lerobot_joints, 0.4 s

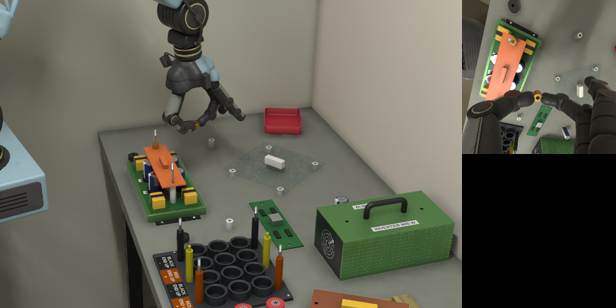R joints 1 19 7 128 -6 26 3, 583 52 152, 13 1 -99, 98 13 13, 10, tips 0 -20 158, 30 95 176, 0 13 160, -30 102 174. Torso joints 540. Base. Camera -180 -1329 922, 46 75 -47, 86 -52 2
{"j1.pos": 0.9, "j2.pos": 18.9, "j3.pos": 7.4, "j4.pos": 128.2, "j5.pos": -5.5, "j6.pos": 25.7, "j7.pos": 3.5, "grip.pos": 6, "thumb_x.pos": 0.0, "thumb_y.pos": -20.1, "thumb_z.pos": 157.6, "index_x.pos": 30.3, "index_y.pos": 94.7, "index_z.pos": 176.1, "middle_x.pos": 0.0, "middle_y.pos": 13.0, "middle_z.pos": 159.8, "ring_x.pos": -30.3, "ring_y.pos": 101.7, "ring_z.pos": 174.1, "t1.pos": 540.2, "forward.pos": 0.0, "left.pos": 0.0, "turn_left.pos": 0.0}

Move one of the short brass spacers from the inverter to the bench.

{"j1.pos": -0.3, "j2.pos": 30.5, "j3.pos": 11.0, "j4.pos": 117.6, "j5.pos": -9.3, "j6.pos": 24.7, "j7.pos": -5.1, "grip.pos": 0, "thumb_x.pos": 0.0, "thumb_y.pos": -13.2, "thumb_z.pos": 154.6, "index_x.pos": 30.3, "index_y.pos": 95.3, "index_z.pos": 176.4, "middle_x.pos": 0.0, "middle_y.pos": 1.4, "middle_z.pos": 154.0, "ring_x.pos": -30.3, "ring_y.pos": 108.1, "ring_z.pos": 169.5, "t1.pos": 540.2, "forward.pos": -0.1, "left.pos": 0.0, "turn_left.pos": 0.0}
